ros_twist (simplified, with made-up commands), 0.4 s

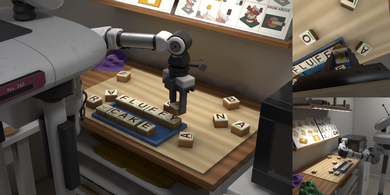R 633 -116 947, 1 0 -100, -28 -96 0, 38. Base. Camera -408 -843 1624, 69 57 -45, 64 -77 0

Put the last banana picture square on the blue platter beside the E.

twist: {linear: {x: -0.120, y: 0.009, z: 0.000}, angular: {x: 0.01, y: 0.01, z: -1.60}}
gripper: {position: 0.037}
cmd_vel: {linear: {x: 0.000, y: 0.000}, angular: {z: 0.000}}
